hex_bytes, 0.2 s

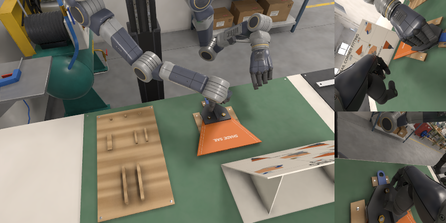R 170 677 564, 0 100 0, 45 0 89, 10, tips 18 29 106, 18 65 108, 6 43 74, -10 40 66, -21 39 59. L 334 603 595, 24 93 -29, 33 21 92, 9, tips 18 -30 106, 18 -64 108, 6 -43 74, -10 -40 66, -21 -39 60. Base. Camera 699, -3 78 62, 100 3 0

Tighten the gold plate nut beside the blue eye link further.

8117F37FE800800800E388008008008008008008008008008008008008008008008057F97FF800800800E71800800800800800800800800800800800800800800800800800800
